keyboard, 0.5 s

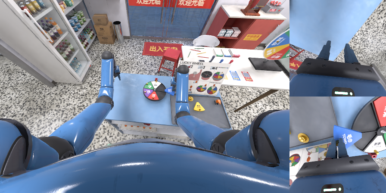R 255 694 472, 0 100 0, -99 0 16, 10. L -244 645 547, 0 100 0, -97 0 -26, 44. Base. Camera 809, 0 87 50, 100 0 0

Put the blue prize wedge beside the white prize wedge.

R> a62 f14 w57 q20 x10
